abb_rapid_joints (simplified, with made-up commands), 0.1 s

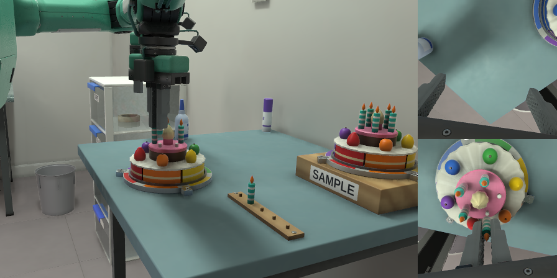R joints 114 41 -114 132 -82 72 55, 405 -147 119, -1 0 -100, 52 -86 0, 9. L joints 93 33 -85 122 96 -94 -136, 442 82 161, 0 0 -100, -71 -70 0, 104. Torso joints 560. Camera 248 -854 260, 33 91 -23, 94 -34 3
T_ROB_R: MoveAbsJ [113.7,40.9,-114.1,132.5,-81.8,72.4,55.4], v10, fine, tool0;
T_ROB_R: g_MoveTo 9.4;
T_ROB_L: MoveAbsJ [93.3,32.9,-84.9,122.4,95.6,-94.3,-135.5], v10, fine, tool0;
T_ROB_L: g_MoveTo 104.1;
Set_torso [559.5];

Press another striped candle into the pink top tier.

T_ROB_R: MoveAbsJ [113.6,41.0,-114.1,132.4,-82.0,72.3,55.5], v20, fine, tool0;
T_ROB_R: g_MoveTo 0.4;
